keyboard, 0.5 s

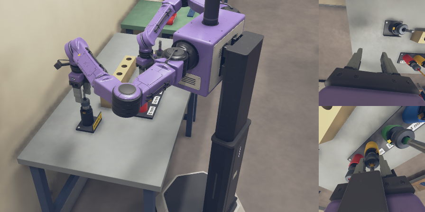R -52 982 1562, 0 100 0, 71 0 71, 41. L -297 852 1212, -1 100 0, 36 0 93, 55. Base. Camera 1125, 1 60 80, 100 -1 0

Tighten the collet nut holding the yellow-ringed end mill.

R> e15 x10
